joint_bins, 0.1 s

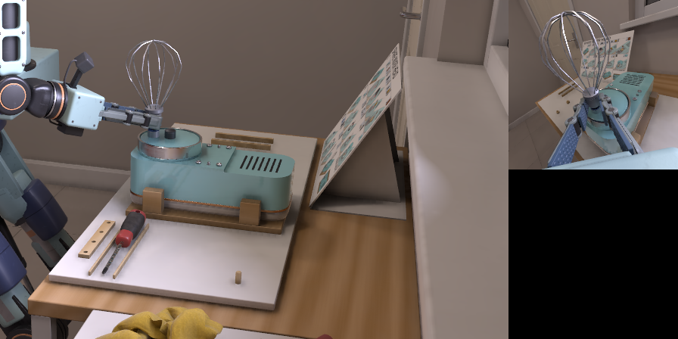R joints 62 44 -3 136 71 74 -1, 350 -91 904, 68 67 -30, 71 -71 1, 24. Torso joints 329. Base. Camera 686 -1514 1366, -8 93 -35, 99 11 6

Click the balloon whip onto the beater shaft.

128 129 128 128 128 128 127 0 128 128 128 128
